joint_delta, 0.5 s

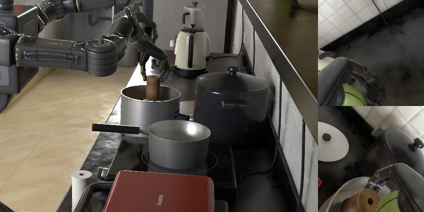R joints 87 8 -77 93 -129 93 -108, 510 67 180, 0 0 -100, 99 12 0, 40, tips 16 17 124, 24 71 125, 6 72 125, -9 40 58, -21 41 52. L joints 127 86 -115 87 80 -66 19, 471 572 202, 0 0 -100, -95 -30 0, 22, tips 14 -27 124, 24 -65 126, 6 -63 125, -10 -43 56, -22 -42 51. Torso joints 386. Base. Camera 514 -1697 635, 1 95 -30, 100 0 4

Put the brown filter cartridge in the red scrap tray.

R581450550429578508412485t501521496i499491498m500491497r499501499l500500500 L500500500499501500499485t502486497i498510497m500504499r500500500l500500500 B500500500
